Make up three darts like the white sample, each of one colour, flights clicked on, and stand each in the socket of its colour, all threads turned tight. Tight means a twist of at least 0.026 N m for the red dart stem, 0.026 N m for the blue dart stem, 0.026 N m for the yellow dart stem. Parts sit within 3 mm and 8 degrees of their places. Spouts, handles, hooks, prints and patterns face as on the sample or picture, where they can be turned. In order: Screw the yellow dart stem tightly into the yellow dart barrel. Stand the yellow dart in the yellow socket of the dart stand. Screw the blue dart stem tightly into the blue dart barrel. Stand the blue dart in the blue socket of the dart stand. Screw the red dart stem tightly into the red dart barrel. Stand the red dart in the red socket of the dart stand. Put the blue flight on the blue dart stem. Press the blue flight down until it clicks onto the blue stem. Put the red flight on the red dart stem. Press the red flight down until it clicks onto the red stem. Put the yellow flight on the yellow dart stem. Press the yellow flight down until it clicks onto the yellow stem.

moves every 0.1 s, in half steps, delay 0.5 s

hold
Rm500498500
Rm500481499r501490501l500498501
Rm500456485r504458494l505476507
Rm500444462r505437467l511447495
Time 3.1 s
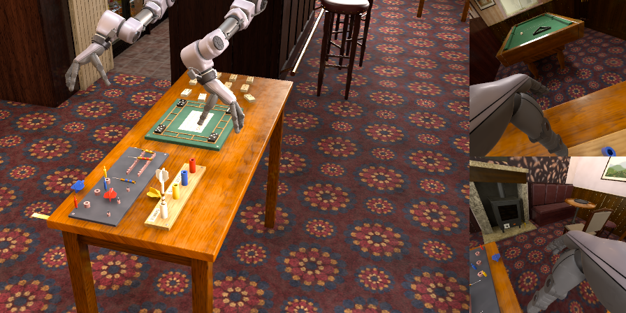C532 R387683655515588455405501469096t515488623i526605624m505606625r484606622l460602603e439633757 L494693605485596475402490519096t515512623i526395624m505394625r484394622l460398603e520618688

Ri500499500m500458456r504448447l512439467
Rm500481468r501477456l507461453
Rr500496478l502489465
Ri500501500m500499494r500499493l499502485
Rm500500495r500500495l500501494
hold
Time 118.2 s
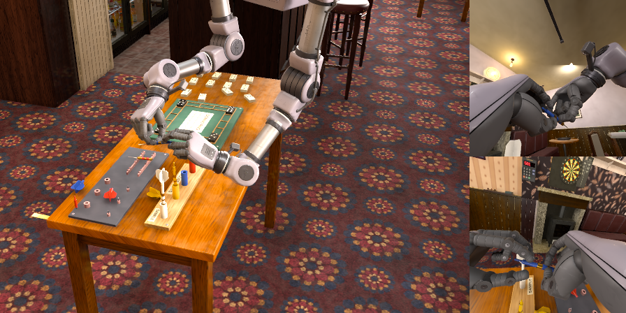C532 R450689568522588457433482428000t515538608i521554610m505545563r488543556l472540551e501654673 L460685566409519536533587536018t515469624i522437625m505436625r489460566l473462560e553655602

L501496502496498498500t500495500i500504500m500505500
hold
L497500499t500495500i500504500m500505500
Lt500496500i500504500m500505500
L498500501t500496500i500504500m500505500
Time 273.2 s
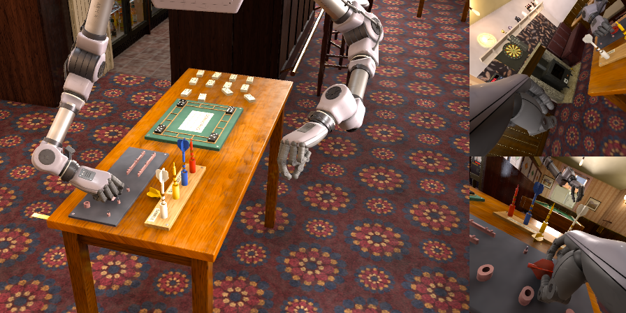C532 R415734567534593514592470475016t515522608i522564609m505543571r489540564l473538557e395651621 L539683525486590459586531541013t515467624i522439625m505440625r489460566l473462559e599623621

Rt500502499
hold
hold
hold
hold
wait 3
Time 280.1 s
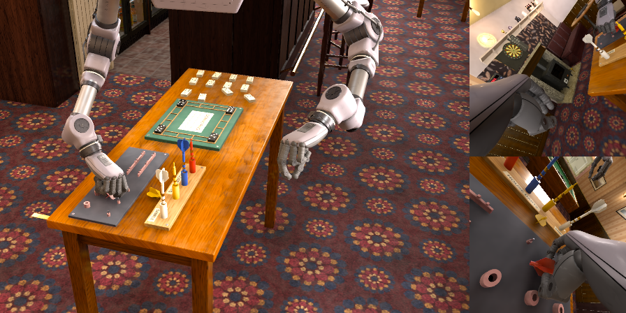C532 R414735568492597475591497459008t516528609i522559610m505543575r489540567l473538560e402647653 L539683525486590459586531541013t515467624i522439625m505440625r489460566l473462559e599623620

Rt501504497i500496497m500500497r500500497l500500498
Rt501505496i499492496l500500497
Rm500500497r500500497
Rt501507498m500500497r500500497l500500497
Rm500500497r500500497
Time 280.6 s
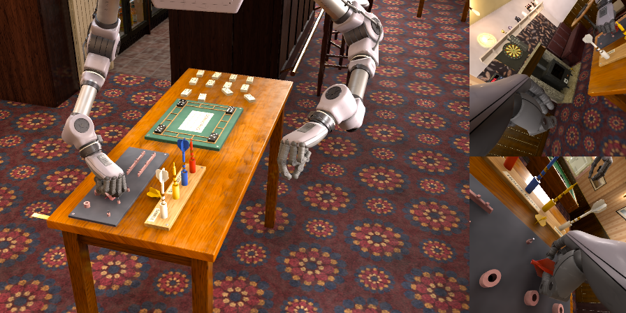C532 R414734568492596475591497459002t515532609i521554610m505543575r489540567l473538560e402647653 L539683525486590459586531541013t515467624i522439625m505440625r489460566l473462559e599623621

Rm500500497r500500497l500500498
Rt501507497m500500497r500500497l500500498
hold
R500496500m500500497r500501497l500501498
R500488500
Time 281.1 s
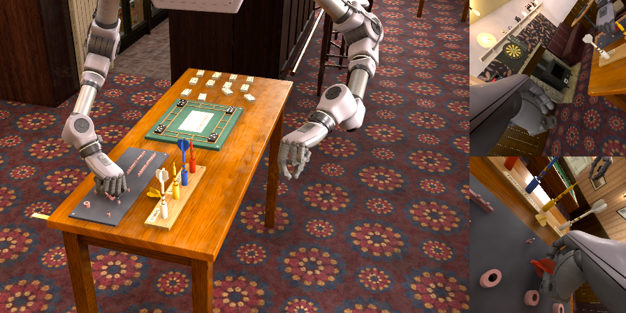C532 R414735568492597475591497459001t515532608i521553609m505544571r489540563l473538557e402647653 L539683525486590459586531541013t515467624i522439625m505440625r489460566l473462559e599623621

R500476500m500500497l500501498
R506464506497498499500m500501498r500501499
R516452513490496499500
R533448524479490497500m500501499r500501499l500501499
R550450536467484493500
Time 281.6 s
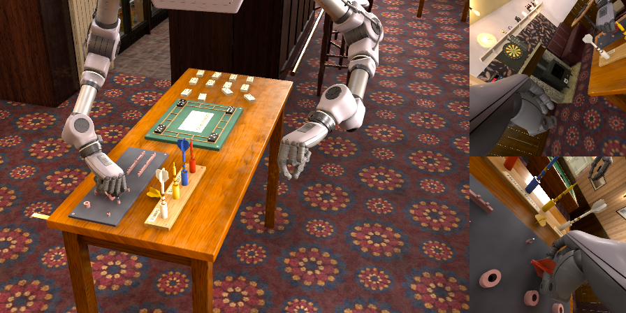C532 R414734568492596475591497459001t515533608i521553609m505544566r489540558l473538554e402647653 L539683525486590459586531541013t515467624i522439625m505440625r489460566l473462559e599623621

R566452545457478493500
R572456551452476493500
R575456551450476492500
R575458551448476494500
R575460551448476494500
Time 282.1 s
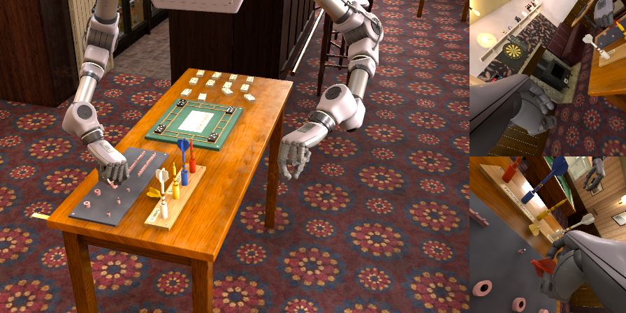C532 R417724570494594468593494463001t515533608i521553609m505545563r488542556l473539551e401643661 L539683525486590459586531541013t515467624i522439625m505440625r489460566l473462559e599623620

R573460550450476492500
R575460549448474491500
R575460549450474492500
R574460547450476492500
R574462547450474492500
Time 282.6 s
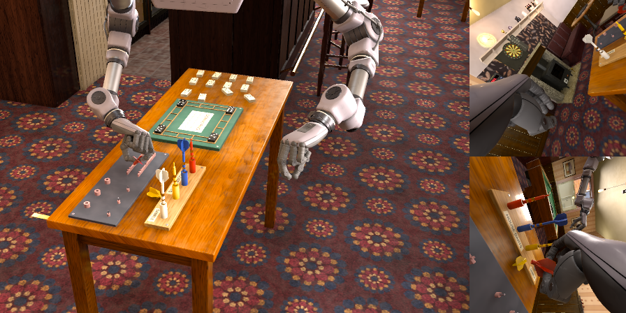C532 R437711582510572432597477490001t515533608i521553609m505545563r488542556l472540551e417635678 L539683525486590459586531541013t515467624i522439625m505440625r489460566l473462559e599623620

R571464542452476493500
R566470538457476493500
R555482533464480493500
R536500522475486495500
R520512513484490498500
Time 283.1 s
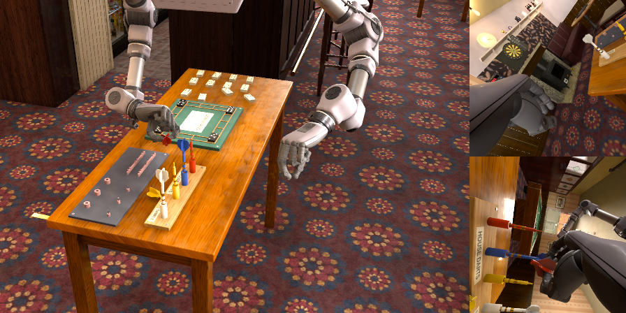C532 R458698594532533411594474524001t515533608i521553609m505545563r488542556l472540551e431630683 L539683525487590459586531541013t515467624i522439625m505440625r489460566l473462559e599623620

R509516503
R503514501
hold
hold
hold
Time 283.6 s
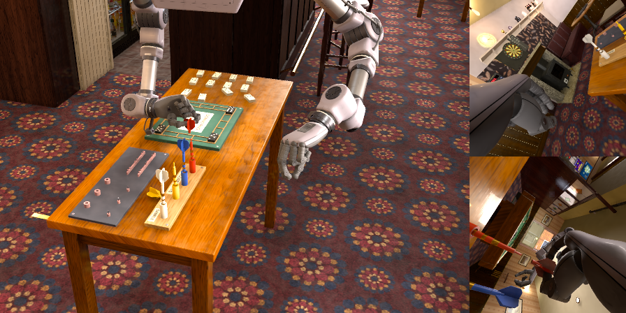C532 R474691604548499412586482548001t515533608i521553609m505545563r488542556l472540551e439632681 L539683525487590459586531541013t515467624i522439625m505440625r489460566l473462559e599623621

R496504498
R495508496503500501500
R496510498
R497510499
R497510499
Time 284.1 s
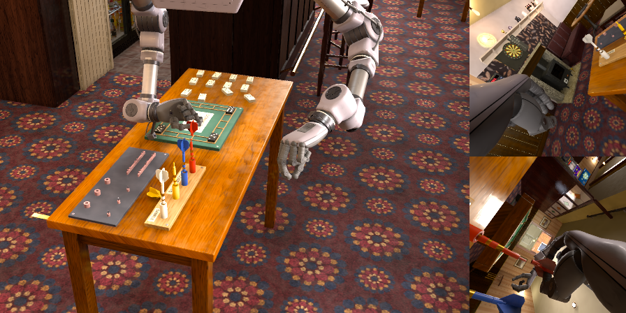C532 R475693605550496414585483550001t515533608i521553609m505545563r488542556l472540551e438633679 L539683525486590459586531541013t515467624i522439625m505440625r489460566l473462559e599623621

R499508498
R500508500
R500506500
R500504500
hold
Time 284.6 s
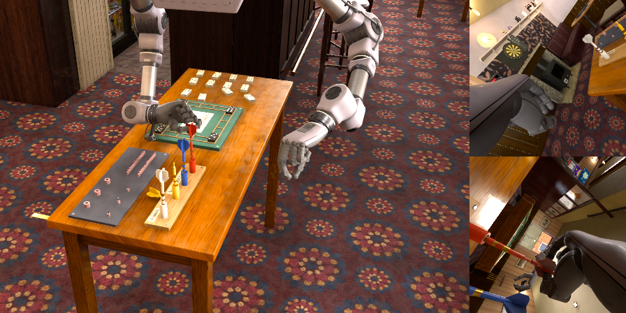C532 R474695604550497414585483550001t515533608i521553609m505545563r488542556l472540551e437635678 L539683525486590459586531541013t515467624i522439625m505440625r489460566l473462559e599623620

hold
R503502501t503510496i499491495r500501500
R506504501499500498500t503512495i499489494l500501500
R504506502i499489493
R501510502
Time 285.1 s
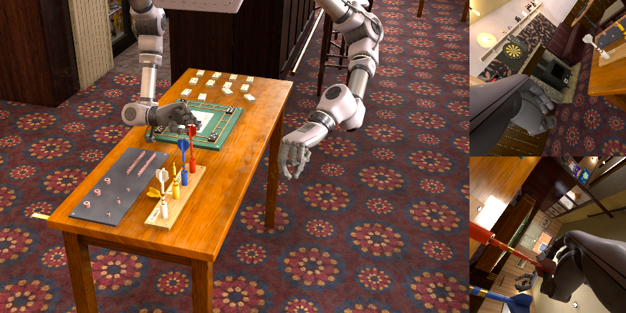C532 R474697604550497414585483550001t515533608i521553609m505545563r488542556l472540551e437635677 L539683525486590459586531541013t515467624i522439625m505440625r489460566l473462559e599623621

R501512502
R500512500
R500510500
R500510500
hold
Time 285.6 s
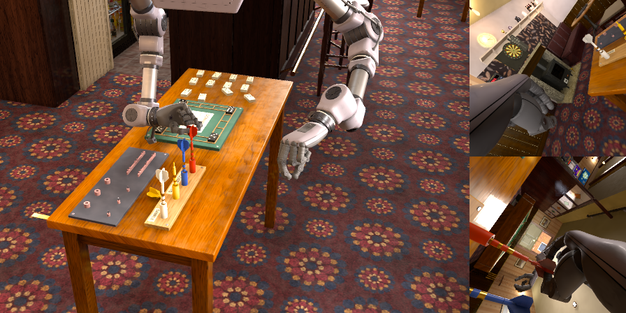C532 R475697604550496414585483550001t514533608i521553610m505545563r488543556l472540551e438636676 L539683525486590459586531541013t515467624i522439625m505440625r489460566l473462559e599623621

R500508500t506511495
hold
hold
R500504500t504506498i500494497
R500500500t499500500i500499500
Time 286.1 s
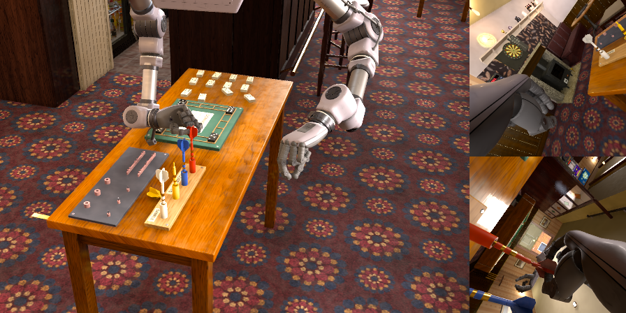C532 R475698604550496414585483550000t512534608i521553609m505545563r488543556l472540551e437637675 L539683525486590459586531541013t515467624i522439625m505440625r489460566l473462559e598623621

Rt500499500i500501500
hold
Rt500499500i500501500
Rt500499500i500501500
Rt500494500i500506499m500500501
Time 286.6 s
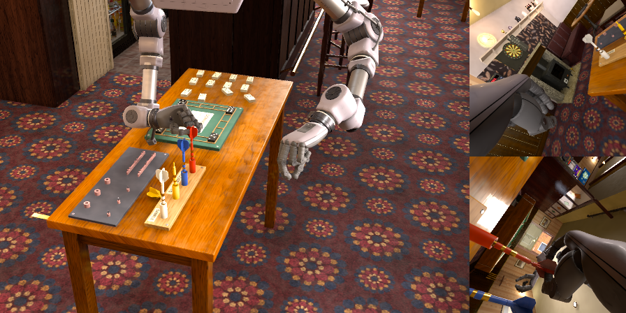C532 R475698604550497414585483550000t513533608i521553609m505545563r488543556l472540551e437637675 L539683525486590459586531541013t515467624i522439625m505440625r489460566l473462559e598624621

Rt502491500i501511499m500499505r500498504l500498504
Rt502490501i501513500m500500506r500497506l500499504
Rt503494500m500500506r500498507l500499504
Rt502499500m500500506r500499506l500499504
R500496500t501502499m500499505r500500504l500499504
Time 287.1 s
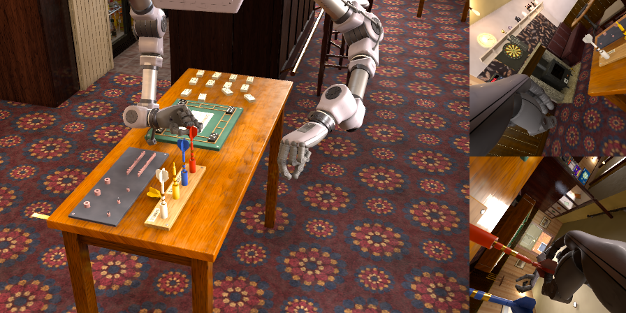C532 R475698604550497414585483550003t512532608i522555610m505545563r488543556l472540551e437637675 L539683525486590459586531541013t515467624i522439625m505440625r489460566l473462559e599623620

R500490500l500499504
R499478503t500501500r500500501
R499468506503500501500m500500501
R497466507510500501500
R496468505521502503500
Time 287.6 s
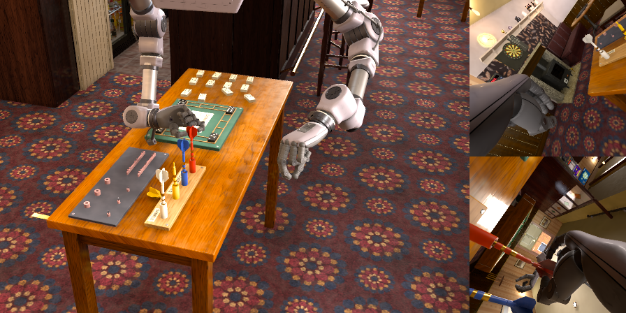C532 R475698604550496414585483550020t515522609i523569610m505544570r489540563l473539556e437637675 L539683525486590459586531541013t515467624i522439625m505440625r489460566l473462559e599623620

R497476502532500505500
R498486501542500506500
R496490498549500506500
R496492498551500505500
R498492497552500506500
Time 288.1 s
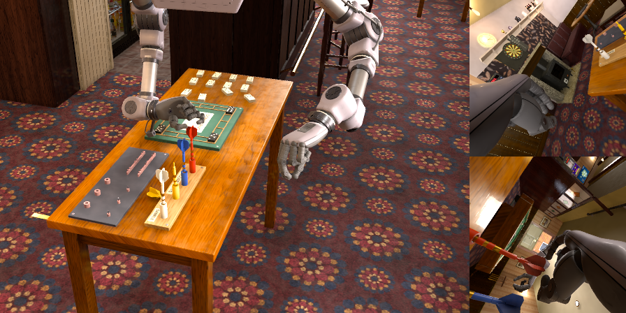C532 R474692605550501414585481549018t515524608i523569610m505543574r489540566l473538560e438632680 L539683525486590459586531541013t515467624i522439625m505440625r489460566l473462559e599623620

R501494497550500508500
R499494498552500506500
R498494497552500506500
R498494494552498506500
R498494494552498506500
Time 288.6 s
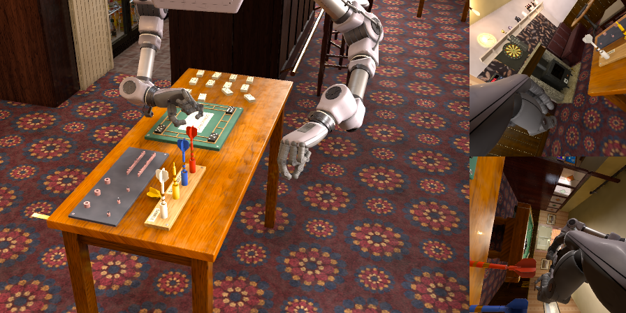C532 R474689605549539422586467538018t515524609i523569610m505543574r489540566l473538560e438624688 L539683525486590459586531541013t515467624i522439625m505440625r489460566l473462559e599623620

R498496494552500506500
R498496494552500506500
R500496493551500505500
R500498493549500506500
R498498494539500505500
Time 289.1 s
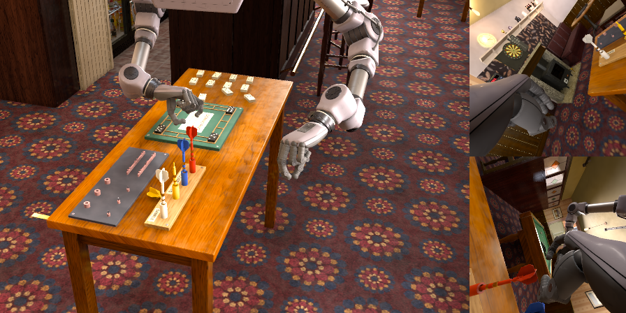C532 R473689605545574451589459520018t515524609i523569610m505543574r489540566l473538560e436624689 L539683525486590459586531541013t515467624i522439625m505440625r489460566l473462559e599623621

R499498496528500503500
R499498498517500501500
R500500500
hold
hold
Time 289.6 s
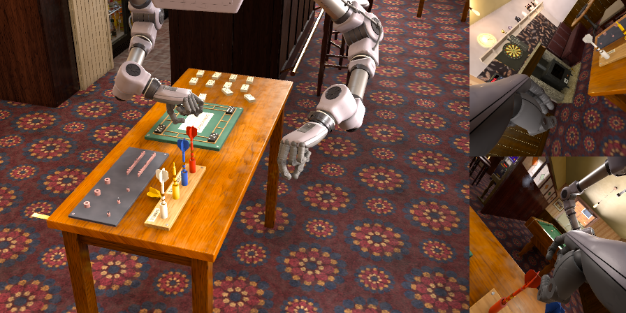C532 R473689605540591489592460501018t515524609i523569610m505543574r489540566l473538560e435632682 L539683525487590459586531541013t515467624i522439625m505440625r489460566l473462559e599623621

hold
Rt504502501i500504502m500500501
Rt525515503i501518508m500499515r500499507l500499501
Rt544535496i504543506m500529545r500508533l500499514
Rt545553481i506561491m500581544r497549554l496523540
Rt523560467i505550484m500602515r492593533l487567536
Rt497549469i503531481m500578487r492592501l483582510
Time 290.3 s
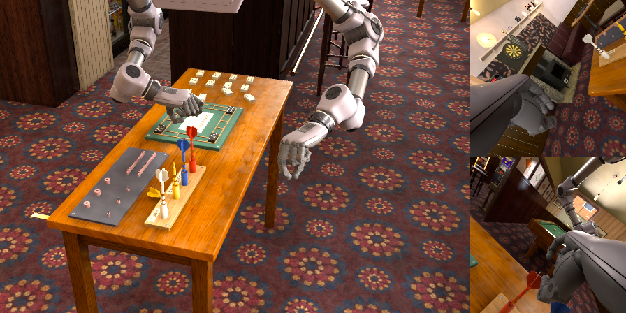C532 R473689605539592499592461497018t515524609i523569610m505543574r489540566l473538560e435635678 L539683525486590459586531541013t515467624i522439625m505440625r489460566l473462559e599623621

Rt489528482l487562486
Rt493509495i500501500m500508494
Rt497493506i497477519m500479513r501495504l499505496
Rt493478512i494444530m500431515r504456518l504484511
Rt482465511i492423523m500403482r508413499l513440513
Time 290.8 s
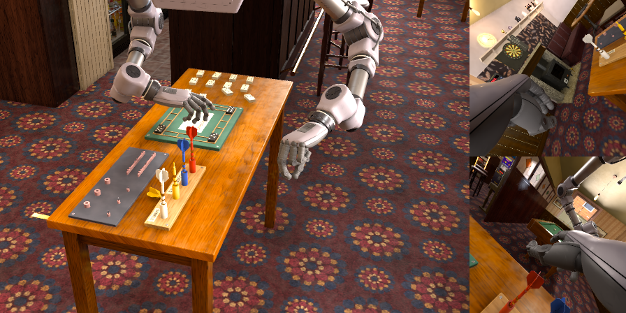C532 R473689605539592499592461497033t569574594i529630608m505614625r486584621l469559600e435635678 L539683525486590459586531541013t515467624i522439625m505440625r489460566l473462559e599623620

Rt469456501i493429507m500423454r507414462l516421483
Rt471464495m500464454r504447451l512439460
Rt480476493
Rt491491495m500499493
Rt491496495i500502501m500500497r500499494l500500495
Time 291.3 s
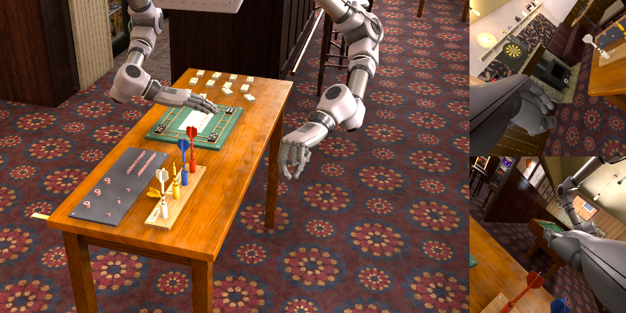C532 R473689605539592499592461497020t559597580i529629611m505635617r481635607l456620588e435635678 L539683525486590459586531541013t515467624i522439625m505440625r489460566l473462559e599623620

R500504500t493498497i500502501r500500495
R500510500t498500498
R500512500t499500498
R500514500
R499512498
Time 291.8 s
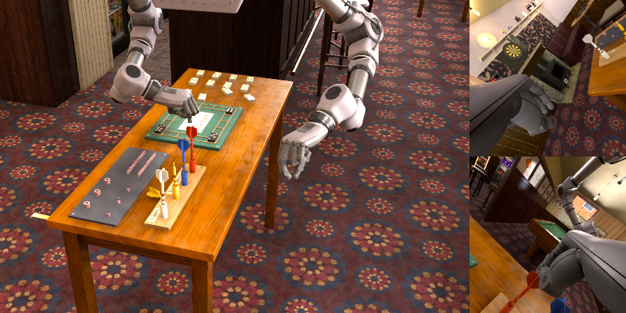C532 R473689605539592499592461497000t530547585i520542623m505543576r489540572l473538563e435635678 L539683525486590459586531541013t515467624i522439625m505440625r489460566l473462559e599623621

R498510497
R498508497
R498510497
R499514498
R497516499
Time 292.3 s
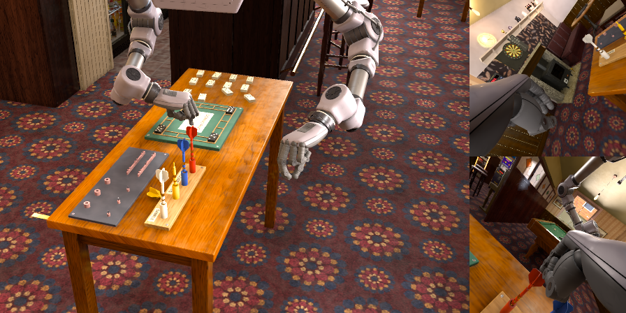C532 R473691605539592499592461497000t522544581i520546624m505544574r489540567l473538560e435635677 L539683525486590459586531541013t515467624i522439625m505440625r489460566l473462559e599623621

R498516501
hold
Ri500495498
Ri499494498
hold
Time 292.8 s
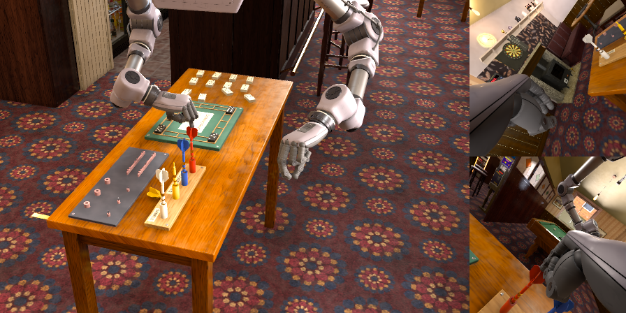C532 R472692604540592499592460497000t521544580i521550625m505544574r489540567l473538560e434636676 L539683525486590459586531541013t515467624i522439625m505440625r489460566l473462559e598623621

Ri499493498
R498516501
R496518501i499491497
R496522501
R497524502
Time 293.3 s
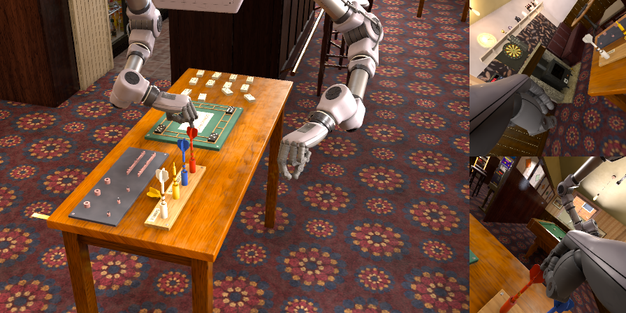C532 R472693604540592499591460497000t521544580i521550625m505544574r489540567l473538560e434636676 L539683525486590459586531541013t515467624i522439625m505440625r489460566l473462559e598624621

R498524504i499489496
R501520504
hold
hold
R503514505
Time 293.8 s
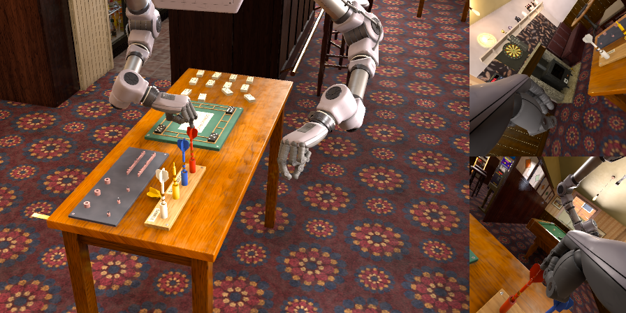C532 R472693604541591499591459497000t521544580i521552626m505544574r489540567l473538560e433637676 L539683525486590459586531541013t515467624i522439625m505440625r489460566l473462559e598624621

R505508508
R506504506
R504500502
R501492502i500495497
R501484502
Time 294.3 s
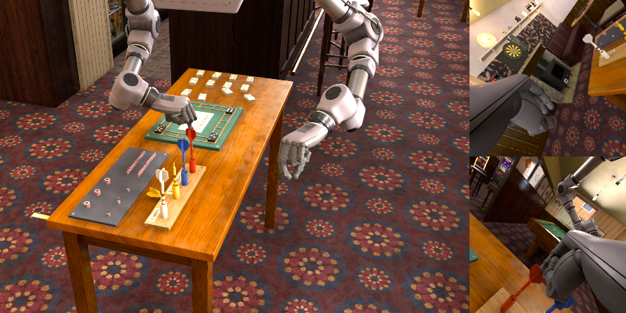C532 R471694604541591498591459497000t521544580i520548625m505544574r489540567l473538560e433637676 L539683524486590459586531541013t515467624i522439625m505440625r489460566l473462559e598624621

R500478500i500499500
R500480500i500502501
R500488500
hold
Ri500502501
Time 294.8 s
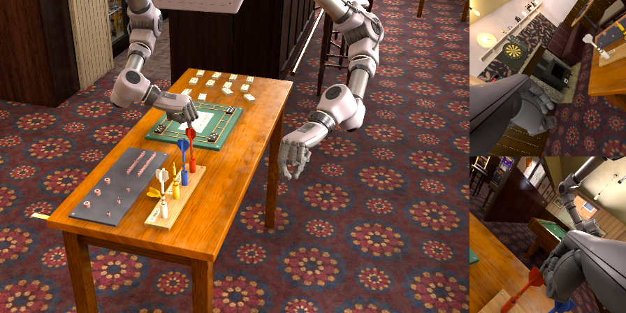C532 R472692604539592499592461497000t521543580i520543623m505544574r489540567l473538560e434636677 L539683525486590459586531541013t515467624i522439625m505440625r489460566l473462559e599623620

Ri500502501
R500500500
R500494500
R500488500
R500480500
R500474500
R500478500
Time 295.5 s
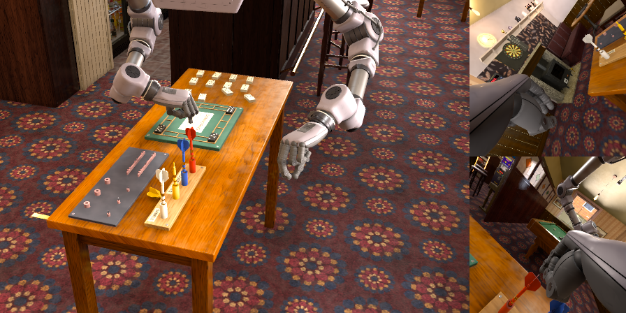C532 R472689604539592499592461497000t521544580i520546624m505544574r489540567l473538560e435635677 L539683525486590459586531541013t515467624i522439625m505440625r489460566l473462559e599623620

R500484500
hold
hold
hold
Rt499500502i500503501
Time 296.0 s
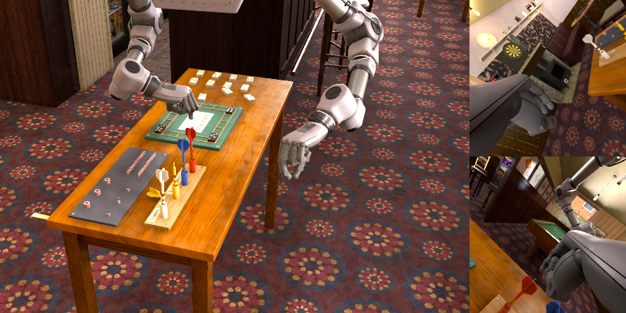C532 R472685604539592499592461497000t521544580i520547624m505544574r489540567l473538560e435635678 L539683525486590459586531541013t515467624i522439625m505440625r489460566l473462559e599623620

Rt499498518i502518505
Rt496481538i503538504
Rt495458541i504549500
Rt495448525i504542496
Rt498462507
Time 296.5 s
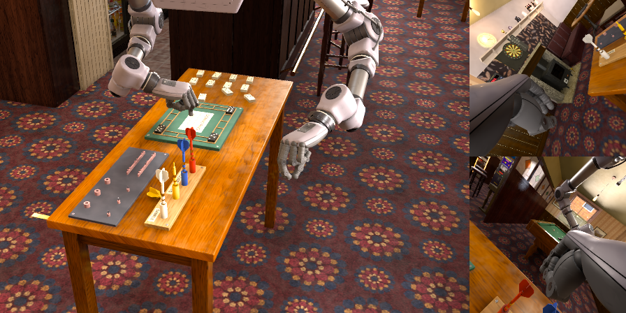C532 R472683604539592499592461497000t521544580i520547624m505544574r489540567l473538560e435634679 L539683525486590459586531541013t515467624i522439625m505440625r489460566l473462559e599623620

Rt499481498
Rt500493498
hold
hold
hold
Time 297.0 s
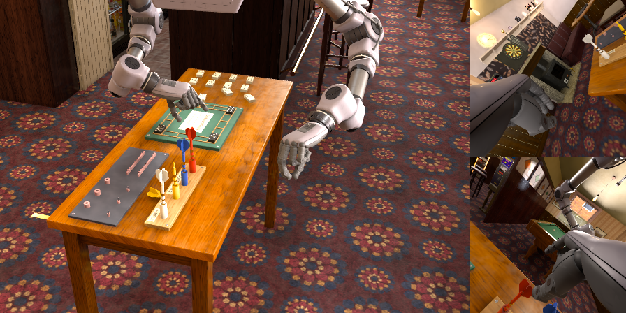C532 R472683604539592499592461497056t515500626i525599626m505544574r489540567l473538560e435634679 L539683525486590459586531541013t515467624i522439625m505440625r489460566l473462559e599623620

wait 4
R500494500
R500490500
R500484500
R500480500
R500482500
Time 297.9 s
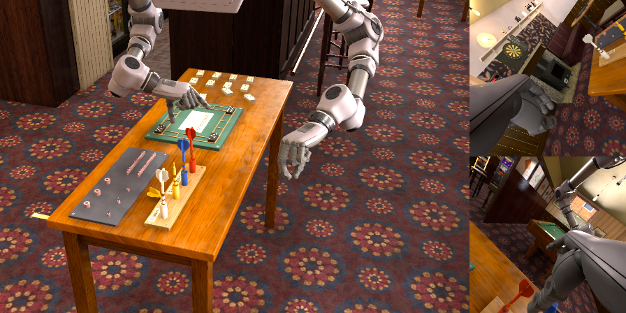C532 R472683604539592499592461497071t515488623i526604625m505544574r489540567l473538560e435634679 L539683525486590459586531541013t515467624i522439625m505440625r489460566l473462559e599623620

R500486500
hold
hold
hold
hold
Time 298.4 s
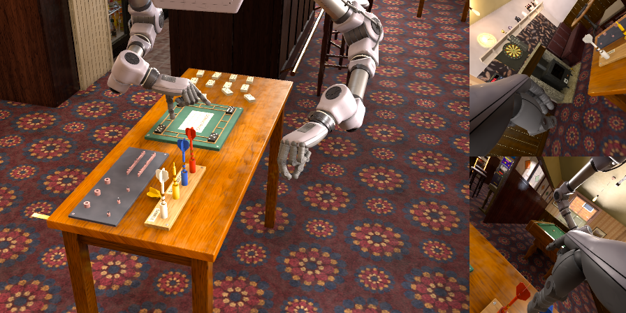C532 R472679604539592499592461497071t515488623i526604625m505544574r489540567l473538560e435634679 L539683525486590459586531541013t515467624i522439625m505440625r489460566l473462559e599623620

B497501500
B488506500
B475512500
B462518500
B454522501
B451523501
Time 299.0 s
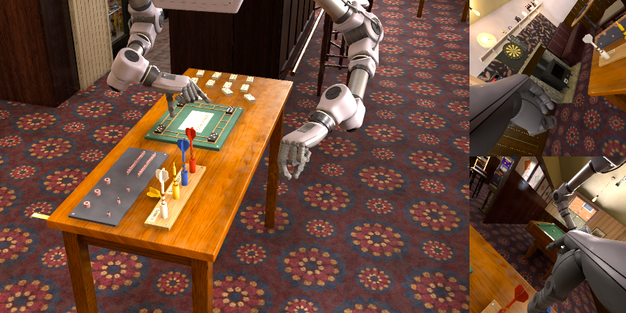C532 R472678604539592499592461497071t515488623i526604625m505544574r489540567l473538560e435634679 L539683525486590459586531541013t515467624i522439625m505440625r489460566l473462559e599623621

B457520500
B468515500
B482509500
hold
hold
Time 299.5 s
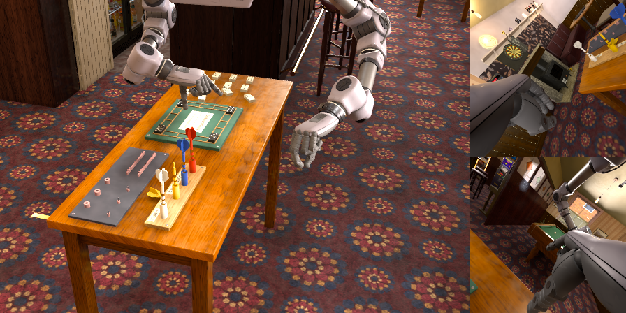C532 R482678618539592499592461497071t515488623i526604625m505544574r489540567l473538560e444634692 L549683538486590459586531541013t515467624i522439625m505439625r489460566l473462559e608623634

hold
hold
hold
hold
hold
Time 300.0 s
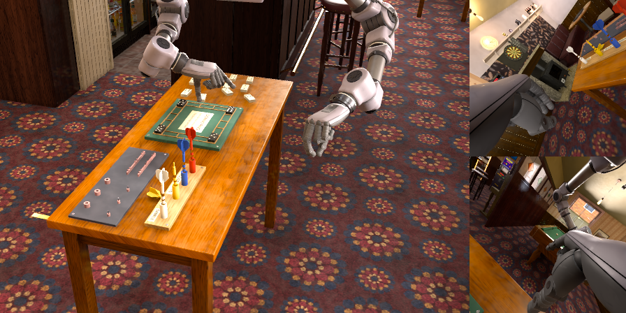C532 R491678631539592499592461497071t515488623i526604625m505544574r489540567l473538560e454634706 L558683552487590459586531541013t515467624i522439625m505440625r489460566l473462559e617623648

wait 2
R496502493493500500500t500506501i500499500
R491506487484502501500t500509502i500495501
R483512478472504501500t500512501i499492500
R479518471463506503500t500512499i499493499
R474520464456506503500t500511494i500495498
R472522461453506502500t500510490i500494497
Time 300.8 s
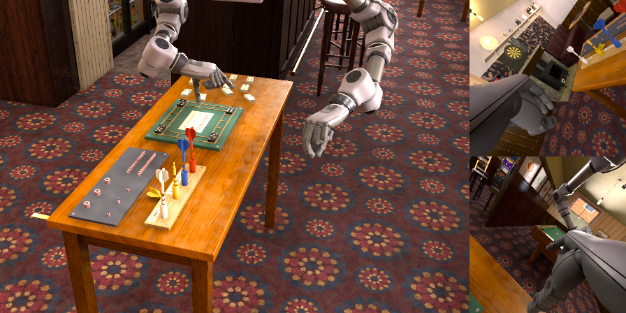C532 R491678631539592499592461497071t515488623i526604625m505544574r489540567l473538560e454634706 L558683551487590459586531541013t515467624i522439625m505440625r489460566l473462559e617623647

R471524459452506503500t500510486i499492493
R471524459452508503500t500510489i499490489
R471524459452508503500t500510494i499490487
R471526459452506503500t500504498i499491491
R474524460452506503500t500503499
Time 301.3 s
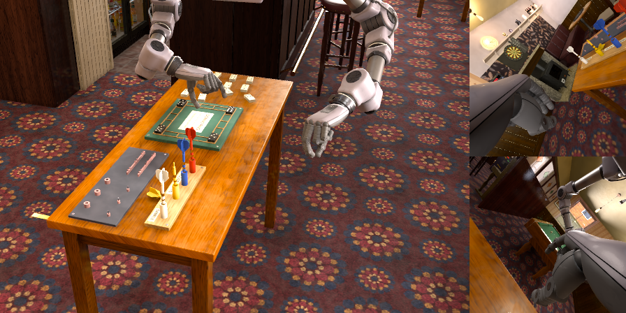C532 R487681624538590477592462503050t515503624i525593626m505544574r489540567l473538560e447632708 L558683551486590459586531541013t515467624i522439625m505440625r489460566l473462559e617623647

R476522463457506504500t500502500
R481516472469506504500t500502500i500496500
R488512482479504502500t500505499i499495498m500500499r500500499l500500499
R496506491t500499500i500499500m500499500
R498502497496500501500t500502499i500496499m500500499
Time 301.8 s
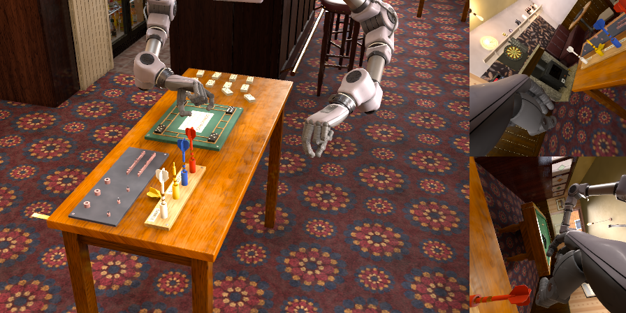C532 R478687611534568435594468515026t515519609i524577611m505544574r489540567l473538560e444633708 L558683551486590459586531541013t515467624i522439625m505440625r489460566l473462559e617623647

R500500500498500501500t500507498i499492497m500500497r500500497l500500498
Rt500499500i500500501m500500501r500500501l500500501
Ri500503501r500500501l500500501
Rt500495501m500500502
Ri500502500
